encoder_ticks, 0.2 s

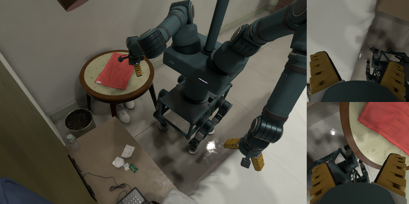R joints -25 90 -72 142 -65 -62 76, 279 -325 665, 0 0 -100, -32 -95 0, 87. L joints 19 29 -19 115 -17 27 -20, 420 430 781, 0 0 -100, 0 -100 0, 87. Torso joints 8. Camera 877 382 1455, -47 -43 -77, -69 72 2
1767,3072,1230,3666,1314,1347,2916,87,2262,2375,1835,3360,1855,2352,1820,87,8

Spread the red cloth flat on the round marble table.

1719,3058,1248,3677,1311,1370,2952,87,2262,2374,1835,3360,1855,2353,1820,87,8
